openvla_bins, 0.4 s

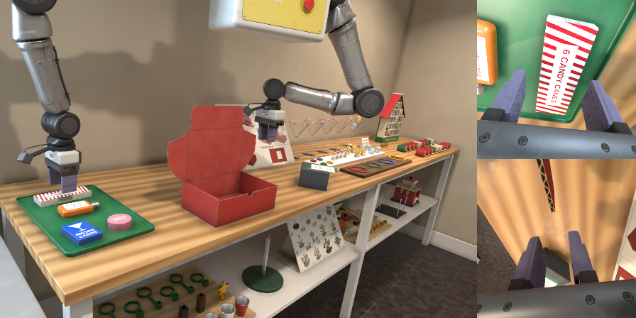R 103 -78 1210, -11 96 26, -69 -26 67, 30. L -500 70 952, -11 96 26, -77 -25 59, 68. Base. Camera 1281, 11 -96 -26

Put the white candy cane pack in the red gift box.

128 128 128 128 128 128 81 127 149 136 128 128 128 128 128 128 128
